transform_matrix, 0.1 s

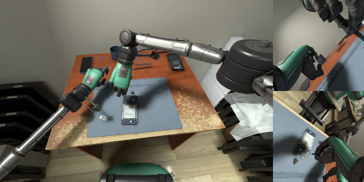R 458 62 847, 16 19 -97, -98 17 -12, 1, tips 13 35 124, 21 50 123, 4 52 123, -9 33 67, -19 34 62. L 574 162 824, 74 -24 -63, -53 37 -76, 11, tips 17 -29 106, 18 -65 108, 7 -44 74, -10 -40 66, -21 -39 60. Base. Head 0 44. Camera 149 1 1258, 60 0 -80, 0 -100 0
right matrix: -0.142 -0.977 0.156 0.458 -0.968 0.171 0.187 0.062 -0.209 -0.124 -0.970 0.847; gripper: 0.001; thumb: 0.013 0.035 0.124; index: 0.021 0.050 0.123; middle: 0.004 0.052 0.123; ring: -0.009 0.033 0.067; little: -0.019 0.034 0.062
left matrix: -0.416 -0.534 0.736 0.574 -0.898 0.369 -0.240 0.162 -0.143 -0.761 -0.633 0.824; gripper: 0.011; thumb: 0.017 -0.029 0.106; index: 0.018 -0.065 0.108; middle: 0.007 -0.044 0.074; ring: -0.010 -0.040 0.066; little: -0.021 -0.039 0.060
base: 0.000 0.000 0.000
head: 0.003 0.766

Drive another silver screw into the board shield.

right matrix: -0.144 -0.976 0.165 0.459 -0.969 0.173 0.177 0.062 -0.202 -0.134 -0.970 0.845; gripper: 0.000; thumb: 0.012 0.038 0.124; index: 0.021 0.049 0.123; middle: 0.004 0.050 0.122; ring: -0.009 0.032 0.068; little: -0.019 0.033 0.063
left matrix: -0.416 -0.534 0.736 0.574 -0.898 0.369 -0.241 0.161 -0.143 -0.761 -0.633 0.824; thumb: 0.017 -0.028 0.106
head: 0.004 0.766
